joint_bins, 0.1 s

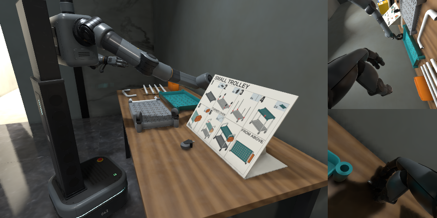R joints 30 52 -35 50 37 -41 39, 623 -602 21, -7 -9 -99, 86 -51 -1, 53, tips 17 12 123, 27 81 124, 6 82 124, -13 41 67. L joints -18 76 -23 133 18 17 -34, 469 163 245, 90 -31 -32, 22 93 -28, 61, tips 17 -8 123, 27 -85 125, 6 -86 125, -13 -40 66. Torso joints 643. Base. Camera -319 -1105 413, 65 68 -35, 72 -69 0

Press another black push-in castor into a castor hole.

129 127 128 126 128 129 127 117 128 128 128 128 127 128 128 127 128 128 128 128 128 128 128 128 128 128 128 164 128 128 128 128 128 128 128 128 128 128 128 128 128 128 128 128
